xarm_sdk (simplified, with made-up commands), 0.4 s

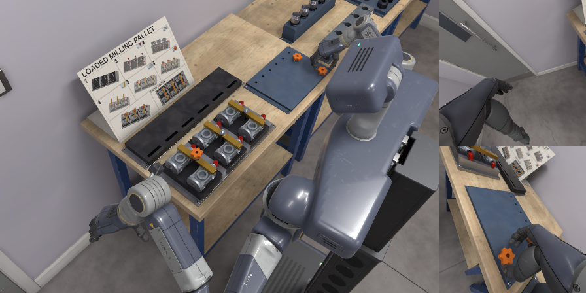R 320 -665 43, 0 0 -100, 87 49 0, 48, tips 15 15 124, 24 78 125, 6 79 125, -10 40 66, -22 39 60. L 403 438 272, -13 7 -99, -93 -35 10, 96, tips 15 12 123, 21 -106 124, 4 -106 125, -13 -107 122, -28 -104 102. Base. Camera -4 662 1215, 31 -50 -81, -83 -56 3
right.set_servo_cartesian([319.6, -664.7, 42.7, 180.0, 0.0, 119.5])
right.set_gripper_position(426)
right.move_thumb(15.0, 15.2, 124.2)
right.move_index(23.8, 78.2, 125.5)
right.move_middle(6.1, 78.5, 125.0)
right.move_ring(-9.7, 40.2, 66.2)
right.move_little(-21.5, 39.5, 59.6)
left.set_servo_cartesian([402.7, 437.6, 271.9, 174.0, 6.3, -70.3])
left.set_gripper_position(850)
left.move_thumb(15.1, 12.0, 123.1)
left.move_index(21.1, -105.7, 124.2)
left.move_middle(4.0, -106.2, 125.3)
left.move_ring(-12.5, -106.9, 121.5)
left.move_little(-28.1, -104.4, 102.2)
base.move(0.0, 0.0, 0.0)

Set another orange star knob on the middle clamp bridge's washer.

right.set_servo_cartesian([319.2, -666.1, 26.7, 180.0, 0.1, 119.5])
right.set_gripper_position(316)
right.move_thumb(15.0, 20.9, 124.2)
right.move_index(23.8, 70.3, 125.5)
right.move_middle(6.1, 70.5, 125.0)
right.move_ring(-9.7, 40.3, 66.4)
right.move_little(-21.4, 39.5, 59.6)
left.set_servo_cartesian([402.7, 437.5, 271.9, 174.0, 6.3, -70.3])
base.move(0.1, 0.0, 0.0)
